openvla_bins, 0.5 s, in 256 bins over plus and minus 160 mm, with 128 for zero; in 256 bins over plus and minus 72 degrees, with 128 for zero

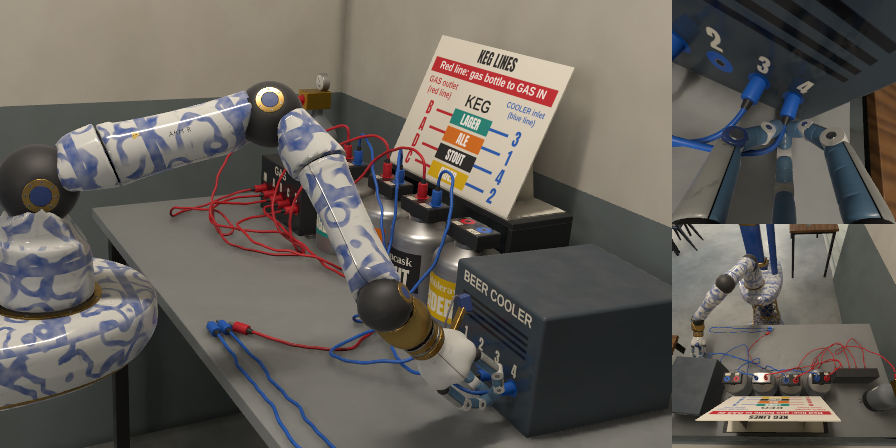R 225 255 1302, 64 58 51, 35 36 -86, 0, tips 0 -9 146, 7 6 145, -3 2 146. Base. Camera 1478, 6 -94 -33

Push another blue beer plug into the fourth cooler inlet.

133 128 131 128 128 128 0 128 128 128 128 128 128 128 128 128 128 128 128
